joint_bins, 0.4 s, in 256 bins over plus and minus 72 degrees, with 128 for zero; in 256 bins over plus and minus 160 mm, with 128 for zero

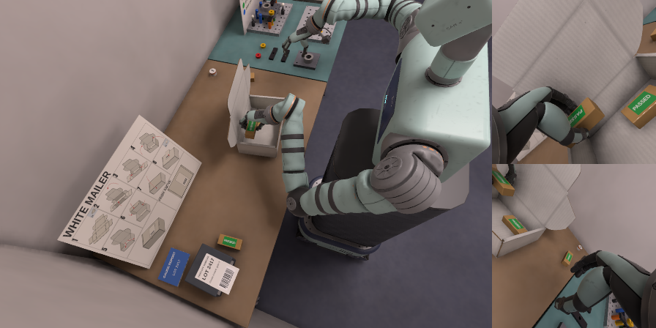R joints 12 67 -4 133 79 -91 62, 409 -306 161, 5 1 -100, 98 17 5, 51, tips 13 8 104, 17 71 105, 3 71 105. L joints 39 13 -46 111 30 -123 102, 479 30 108, 27 5 -96, -95 -13 -27, 30, tips 12 -17 104, 18 -59 105, 3 -60 105. Torso joints 306. Base. Camera 228 515 896, 25 -38 -89, -93 -34 -12

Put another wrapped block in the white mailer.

128 128 128 128 128 128 128 160 128 128 128 128 128 128 128 128 128 127 131 114 112 115 149 135 48 129 128 128 128 128 128 128 128 128 129 128 128 128
